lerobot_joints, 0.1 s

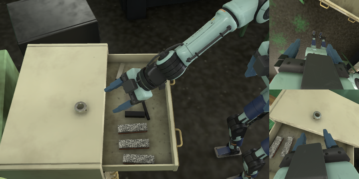R joints -29 60 -20 60 -51 26 35, 684 -22 131, 74 -8 -67, 20 -92 34, 62. L joints -19 6 5 94 -21 85 26, 335 140 314, 0 0 -100, 0 -100 0, 94. Torso joints 333. Camera 724 465 880, -12 -56 -82, -98 21 0
{"right_j1.pos": -29.0, "right_j2.pos": 59.8, "right_j3.pos": -20.0, "right_j4.pos": 59.8, "right_j5.pos": -50.6, "right_j6.pos": 26.1, "right_j7.pos": 34.8, "right_grip.pos": 66, "left_j1.pos": -19.1, "left_j2.pos": 5.5, "left_j3.pos": 4.9, "left_j4.pos": 93.7, "left_j5.pos": -20.8, "left_j6.pos": 85.0, "left_j7.pos": 25.8, "left_grip.pos": 100, "t1.pos": 333.3}

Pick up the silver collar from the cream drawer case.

{"right_j1.pos": -27.8, "right_j2.pos": 65.1, "right_j3.pos": -24.2, "right_j4.pos": 52.7, "right_j5.pos": -50.8, "right_j6.pos": 19.3, "right_j7.pos": 43.4, "right_grip.pos": 66, "left_j1.pos": -19.1, "left_j2.pos": 5.6, "left_j3.pos": 4.9, "left_j4.pos": 93.7, "left_j5.pos": -20.8, "left_j6.pos": 85.1, "left_j7.pos": 25.7, "left_grip.pos": 100, "t1.pos": 333.3}
